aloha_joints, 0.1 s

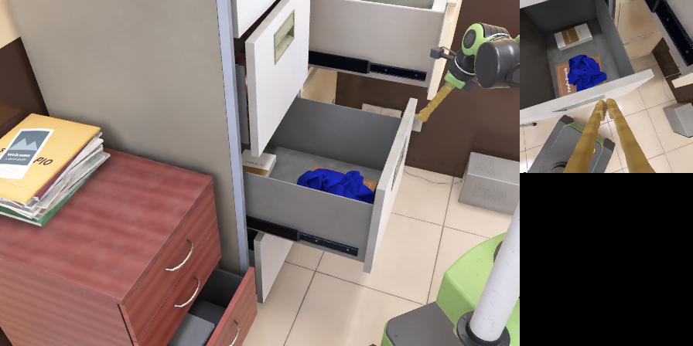R joints 15 9 147 17 73 -56, 544 -60 332, 34 19 -92, 62 -79 6, 0. Torso joints 46. Camera -339 740 1112, 71 -26 -66, -37 -93 -3
[0.259, 0.156, 2.569, 0.294, 1.275, -0.981, 0.00, 0.046]

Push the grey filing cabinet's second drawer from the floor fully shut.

[0.335, 0.275, 2.679, 0.322, 1.327, -1.102, 0.01, 0.046]
